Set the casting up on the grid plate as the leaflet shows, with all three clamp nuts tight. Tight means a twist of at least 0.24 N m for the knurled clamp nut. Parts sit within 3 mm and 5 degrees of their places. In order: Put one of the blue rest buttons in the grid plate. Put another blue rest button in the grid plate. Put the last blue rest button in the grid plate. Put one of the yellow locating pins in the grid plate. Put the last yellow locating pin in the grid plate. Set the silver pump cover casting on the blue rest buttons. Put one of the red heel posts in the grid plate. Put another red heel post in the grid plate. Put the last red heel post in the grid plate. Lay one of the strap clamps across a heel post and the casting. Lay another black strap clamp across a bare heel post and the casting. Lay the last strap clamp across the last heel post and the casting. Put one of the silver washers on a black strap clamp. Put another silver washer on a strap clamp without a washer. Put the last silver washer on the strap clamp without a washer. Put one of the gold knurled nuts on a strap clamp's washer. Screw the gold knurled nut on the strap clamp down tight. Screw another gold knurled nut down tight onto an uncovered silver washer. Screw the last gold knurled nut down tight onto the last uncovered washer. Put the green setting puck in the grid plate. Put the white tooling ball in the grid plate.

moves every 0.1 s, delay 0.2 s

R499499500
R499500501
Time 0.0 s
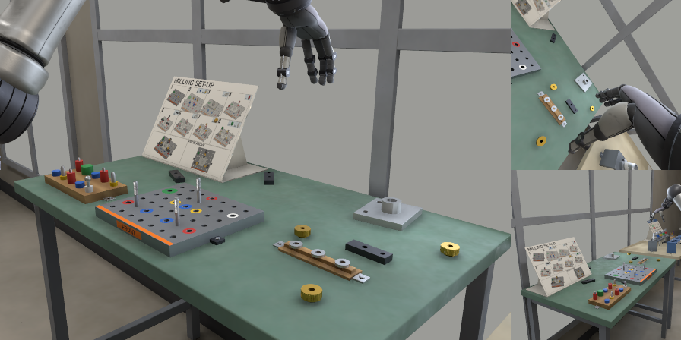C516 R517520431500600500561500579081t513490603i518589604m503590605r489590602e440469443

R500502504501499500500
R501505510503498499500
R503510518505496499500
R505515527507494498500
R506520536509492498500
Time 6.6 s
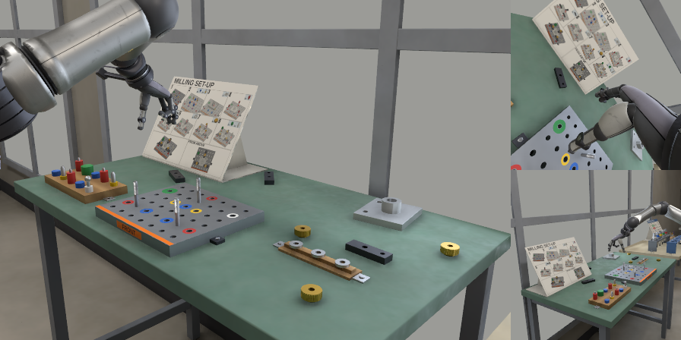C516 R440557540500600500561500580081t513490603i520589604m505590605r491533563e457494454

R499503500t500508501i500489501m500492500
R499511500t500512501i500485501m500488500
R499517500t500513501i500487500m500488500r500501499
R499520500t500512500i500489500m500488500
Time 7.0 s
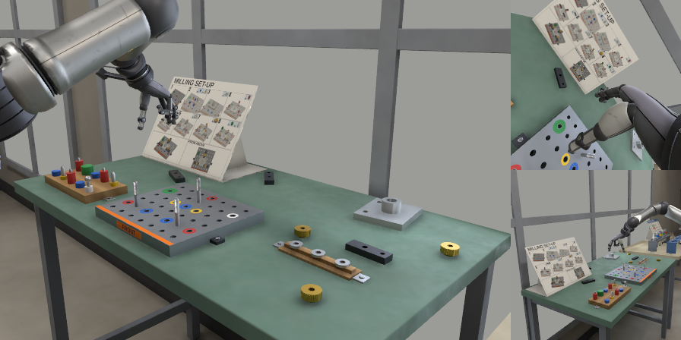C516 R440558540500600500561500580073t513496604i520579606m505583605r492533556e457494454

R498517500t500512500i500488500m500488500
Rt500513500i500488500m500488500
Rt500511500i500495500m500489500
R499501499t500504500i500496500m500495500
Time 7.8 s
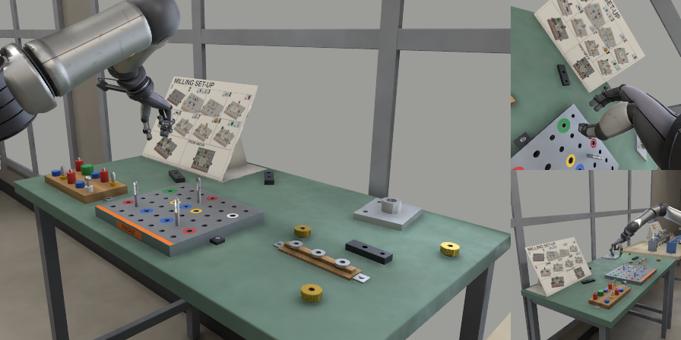C516 R440564540500600500561500580033t513516605i520561605m505562605r492534556e458496456

Rt500499500i500501500m500501500r500499500 B492512506
Rm500503501r500500501 B484526512
Rr500500501 B476538518
B470547523
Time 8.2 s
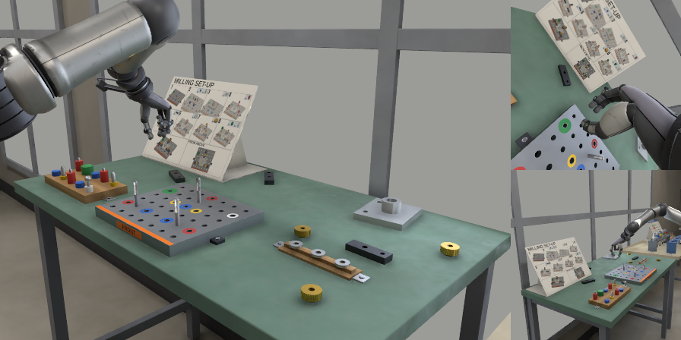C516 R436564540499600500560500580026t513521604i520559605m505560605r492534555e452496458

B467550525
B468549525
B472543522
B478534517
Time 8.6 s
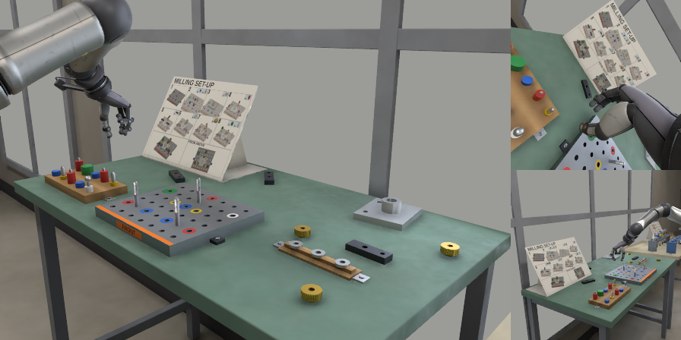C516 R404563547500600500554500584030t513518604i520561605m505561605r492534556e426496465

B486522511
hold
hold
hold
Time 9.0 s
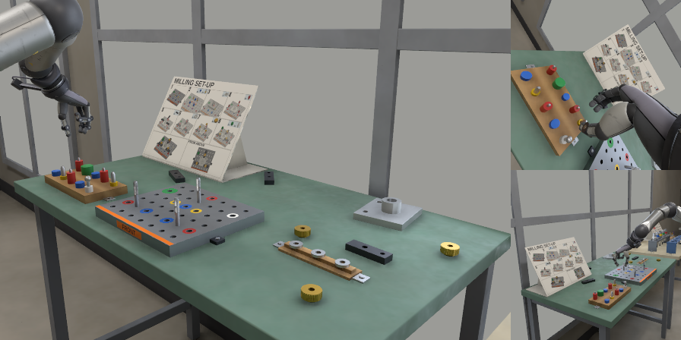C516 R384563549501600500551500586030t513518604i520561605m505561605r492534556e412496468

hold
hold
R496510500
R498523500
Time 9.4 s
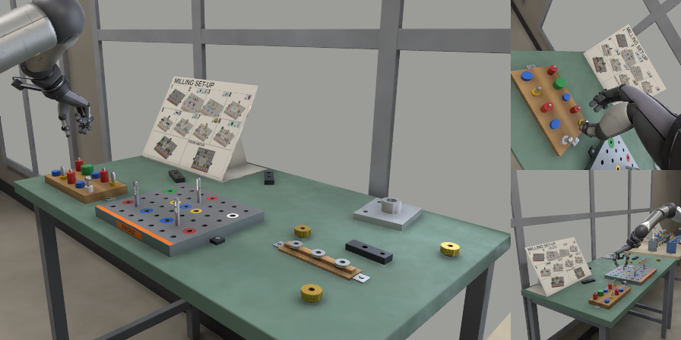C516 R386564549500600500551500586030t513518604i520561605m505561605r492534556e413496468

R498541500
R497552500
R496559500
R495560500
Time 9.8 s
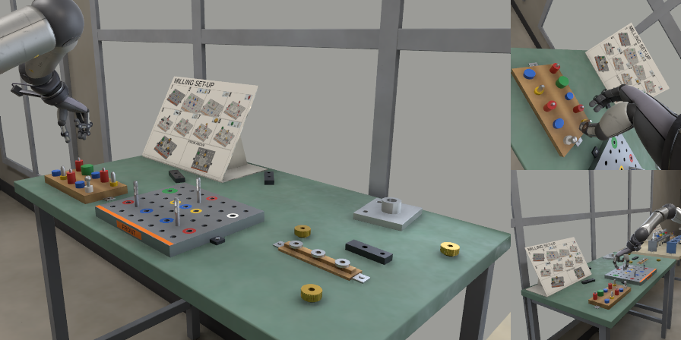C516 R385571549500600500551500586030t513518604i520561605m505561605r492534556e412500471

R496552499
R497539500
R499524499
hold
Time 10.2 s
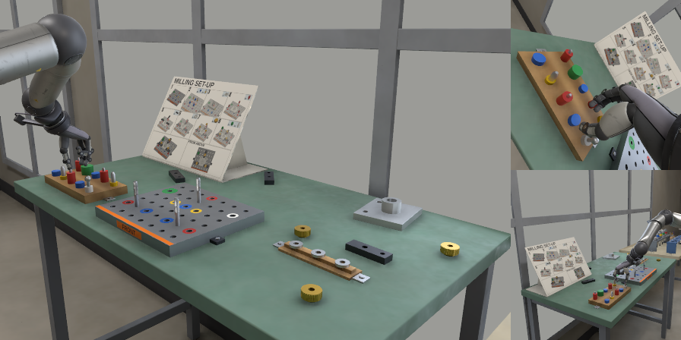C516 R384589549500600500551500586030t513518604i520561605m505561605r492534556e411509476

R499504499
hold
hold
R501504500
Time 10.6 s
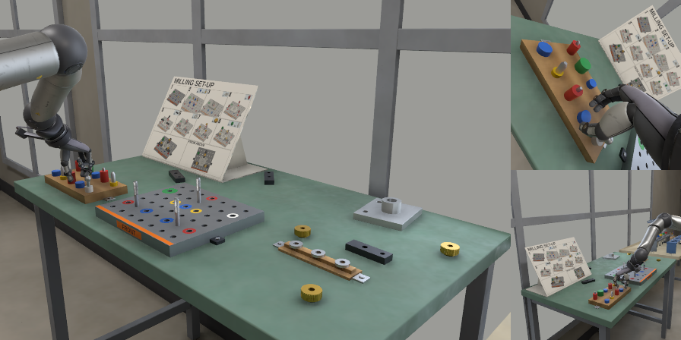C516 R384594549500600500551500586030t513518604i520561605m505561605r492534556e411511476

R502509501t500502500i500498500m500498500e502510501
R503512501t500504500i500499500
R501512500t500502500i500498500
R500509500t500504500m500498500
Rt500499500i500501500m501500500
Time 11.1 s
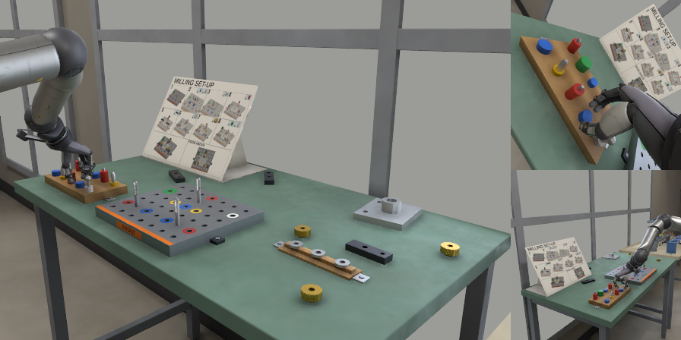C516 R385597550500600500551500586026t513520604i520559605m505559605r492534556e411513477

Rt500499500i501500500m500500501
Rt500503500i500497500m500496500
Ri500496500m500495500
Rt500504500i500496500m500494499
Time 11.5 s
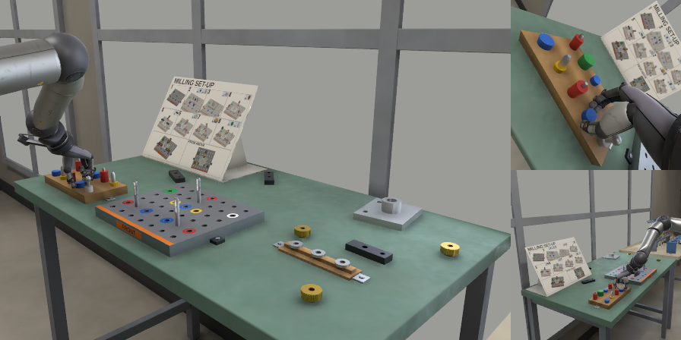C516 R385598550500600500551500586026t513520604i520559605m506559606r492534556e411514477

Rt500499500i500496500m500499500
Ri500496500
Ri500496500
Rt500502500i500501500m500499500
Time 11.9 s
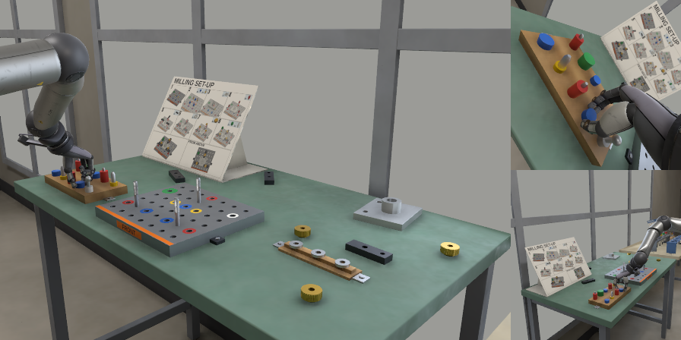C516 R385598550500600500551500586020t513522605i520554605m505555606r492534556e411514477

Rt500508498i500499499m500496498r500500499
Rt501510498i499498499r500500497
Rt500508498
Rt500508498i499496499m500496498
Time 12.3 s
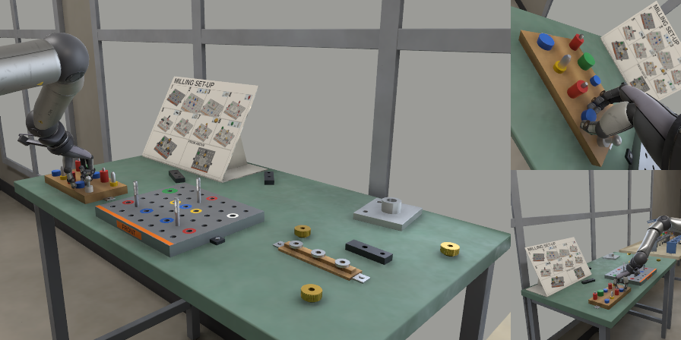C516 R385598550500600500551500586019t513523604i520554605m506554605r492534555e411514477

Rt500509498m499495499r500500498
Ri500495499r500500498
Rt501509498r500500498
Rt501510498m500494498r500500498
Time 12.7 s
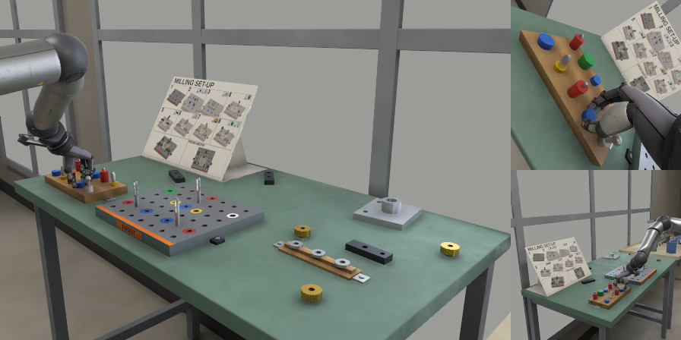C516 R385598550500600500551500586018t513524604i520554605m505554605r492534552e411514477

Rr500500498
Rr500501498
R499498499t501511497i499495499r500501498
R499491499
R500483499i499494498m500494497r500501498
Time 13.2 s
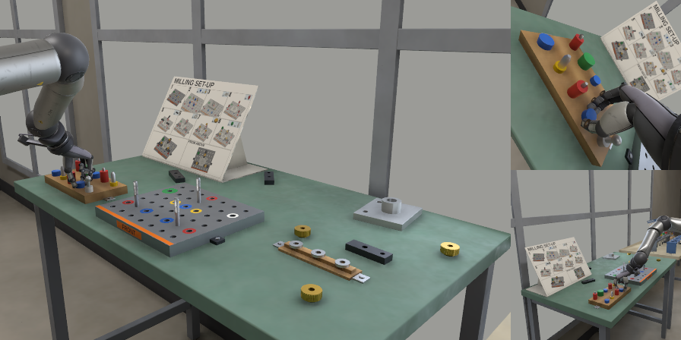C516 R385598550500600500551500586017t513524604i520553605m505554605r492535549e411514477

R500472499t501512497
R501463498m500493497r500501499
R505451494t501513496
R512443489
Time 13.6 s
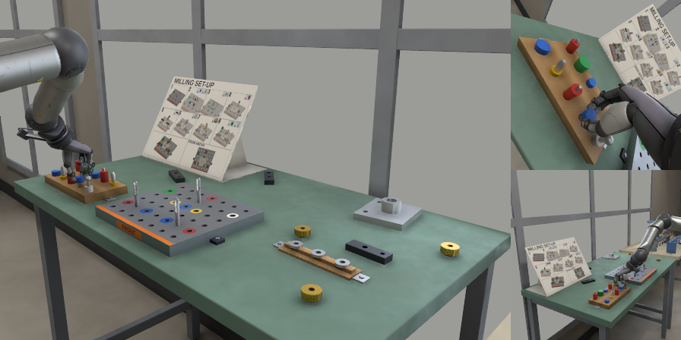C516 R385592549500600500551500586017t513524604i520552605m505554605r492536547e412510475

R522442480
R533448472e527472456
R542460464e532480448
R548472459e534489443
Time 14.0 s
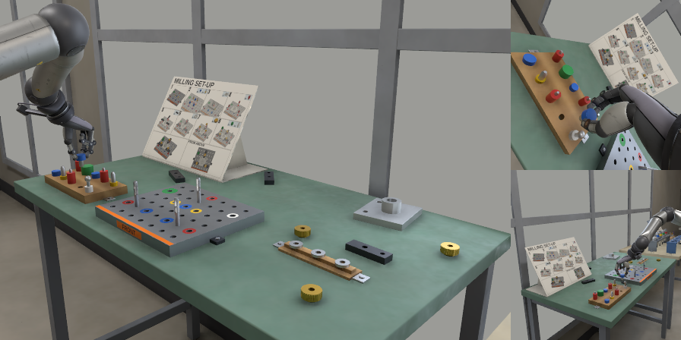C516 R391575545500600500551500586017t513524604i520553605m505554605r492536547e417499466

R552484455e534496439
R553492453e531503438
R554497453e528508436
R554499453e524513435
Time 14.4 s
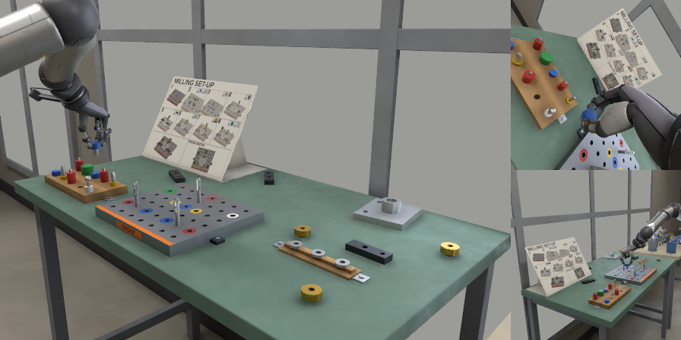C516 R409568530500600501551499586017t513524604i520553605m505554605r492536547e427497448

R554503453
R553509454
R550519456
R546530460
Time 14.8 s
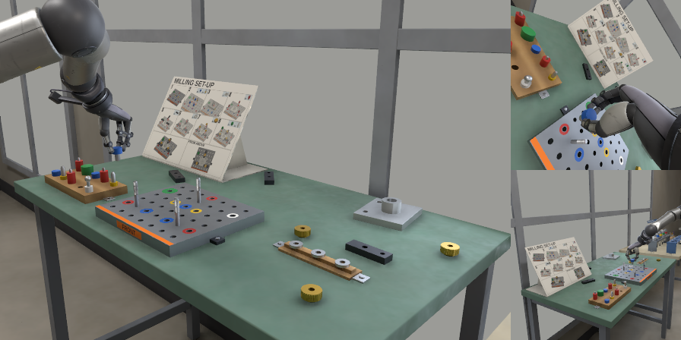C516 R424568517500600501551499586017t513524604i520553605m505554605r492536547e434502427

R537543468
R526553477
R515551486
R506543493
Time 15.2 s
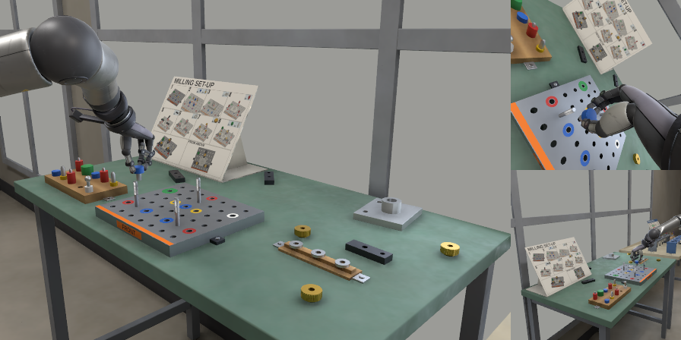C516 R437580506500600501551500586017t513524604i520553605m505554605r492536547e436510415

R502527497
hold
hold
hold
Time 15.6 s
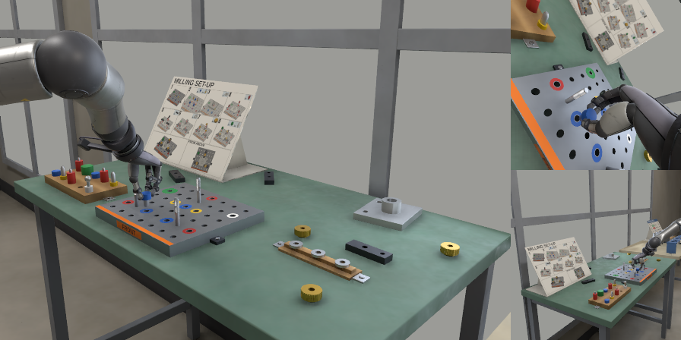C516 R438591504500600500551500586017t513524604i520553605m505554605r492536547e437514417

hold
R499500500
R499502501
R498504501
R498505502
R498506501
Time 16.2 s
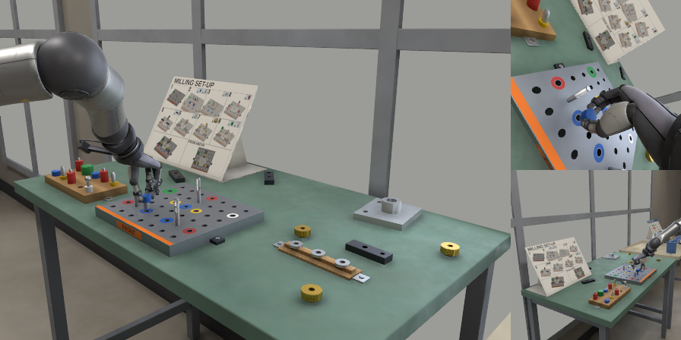C516 R438592504500600500551500586017t513524604i520553605m505554605r492536547e437514417

R499506501i498493498
R499506500e501505501
R499507500e501506501
R499507500
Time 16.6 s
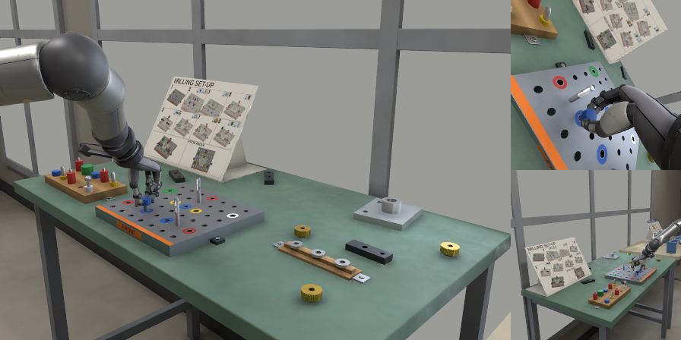C516 R438594504500600500551500586017t513524604i520553605m505554605r492536547e437514418

R499507500
R499507500
R499507500
hold
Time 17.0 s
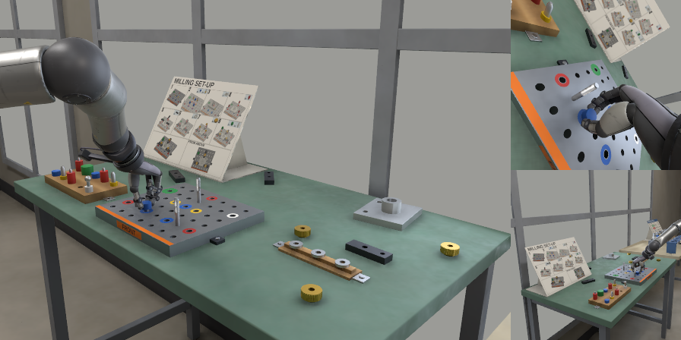C516 R438596504500600500551500586017t513524604i520553605m505554605r492536547e438516419

hold
hold
hold
R499501500t501507498i500497499m500497499
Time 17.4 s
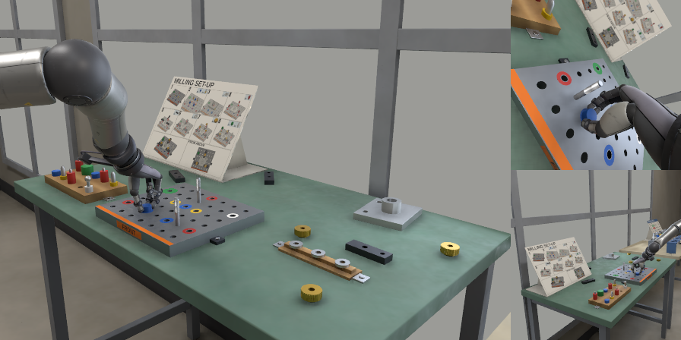C516 R438598504500600500551500586018t513523604i520553605m505554605r492536547e438516419

Rt500501500i500500501m500499500
Rt500499500i500502500m500502500
Rt500497500i500503500m500503500
Rt500496500i500504500m500504500
Ri500503500
Rt500497500
Ri500502500
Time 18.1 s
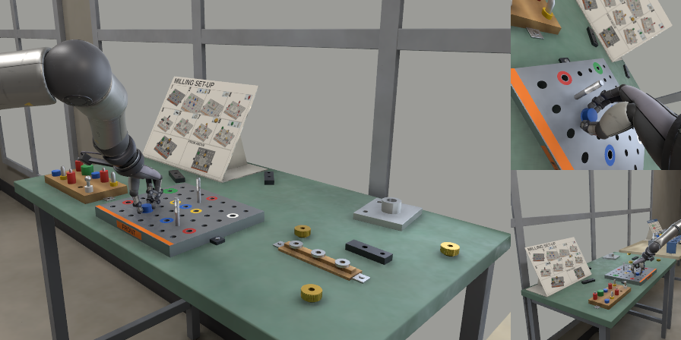C516 R438598504500600500551500586025t513520604i520556605m505558605r492536547e438516419

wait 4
Ri499501500
R500500501
hold
Ri500500499
hold
Rt500501500
Ri501500501
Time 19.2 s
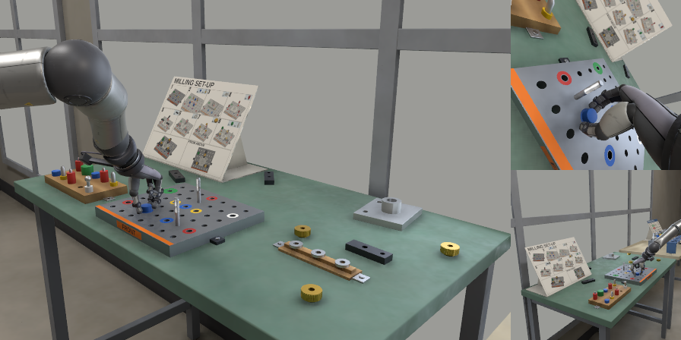C516 R438598504500600500551500586028t513518604i519558605m505558605r492536547e438516420

hold
R499492501t501500500m500501500
R498478502
R494461507t501500500i500501500m500501500r500499502
R487447515t499500500i500502500m500501500r500499504
R478444526t499500500m500501500r500499505
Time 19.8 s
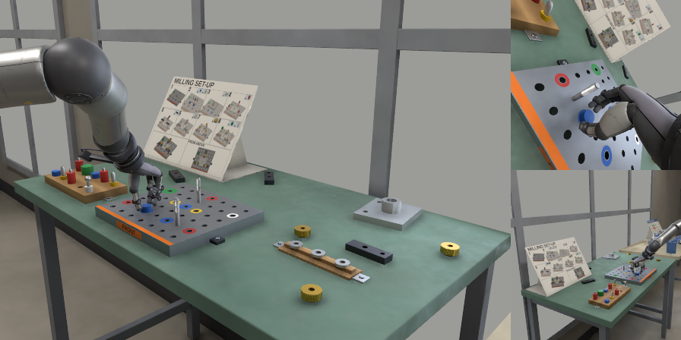C516 R438593505500600500551500586028t513518604i520558606m505559605r492536547e437514419

R469449538r500499505e493472532
R462461548r500499504e490473548
R457474556r500499503e486477561
R453485560r500500502e481482568
